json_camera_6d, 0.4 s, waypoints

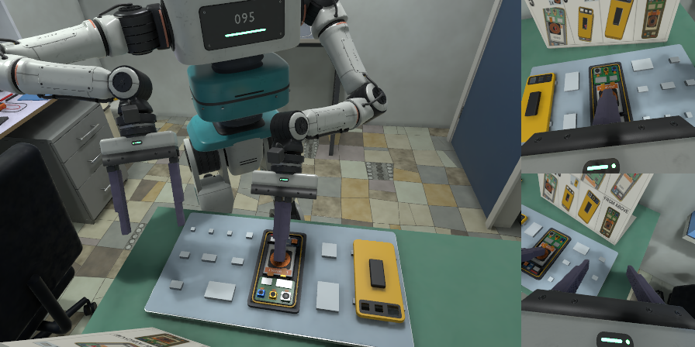R -202 94 621, 14 99 6, -98 14 -10, 90. L 39 163 664, -7 100 0, -98 -7 18, 0. Base. Camera 585, -6 -78 -62
{"right": {"position": [-0.202, 0.094, 0.621], "rotation": [0.104, 0.050, -0.993, -0.985, 0.145, -0.096], "gripper": 0.090}, "left": {"position": [0.039, 0.163, 0.664], "rotation": [-0.177, -0.011, -0.984, -0.981, -0.073, 0.177], "gripper": 0.000}, "base": [0.000, 0.000, 0.000]}

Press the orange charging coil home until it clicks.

{"right": {"position": [-0.202, 0.095, 0.621], "rotation": [0.104, 0.051, -0.993, -0.985, 0.145, -0.096], "gripper": 0.090}, "left": {"position": [0.040, 0.170, 0.672], "rotation": [-0.177, 0.013, -0.984, -0.982, -0.072, 0.176], "gripper": 0.000}, "base": [0.000, 0.000, 0.000]}
